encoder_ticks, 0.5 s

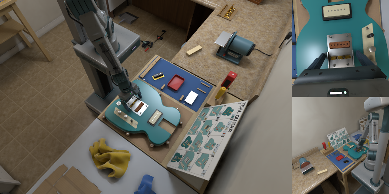R joints 56 33 24 136 6 -4 -43, 422 -193 60, 35 0 -93, -1 -100 0, 102. Torso joints 607. Base. Camera 748 -555 988, -28 41 -87, 82 58 1
2680,2426,2319,3599,2120,2000,1559,102,607,0,0,2048

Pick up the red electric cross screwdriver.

2594,2349,2320,3606,2169,2030,1611,66,607,0,0,2048
